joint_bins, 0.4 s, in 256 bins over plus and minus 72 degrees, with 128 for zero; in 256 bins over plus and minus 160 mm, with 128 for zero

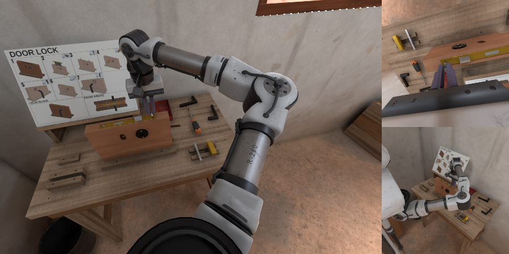R joints 40 103 -81 101 -76 96 -129, 727 98 240, 0 0 -100, -18 98 0, 8. Torso joints 687. Base. Camera 250 -7 639, 68 -6 -73, -9 -100 0

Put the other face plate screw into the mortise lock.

128 127 128 128 127 127 128 1 128 128 128 128
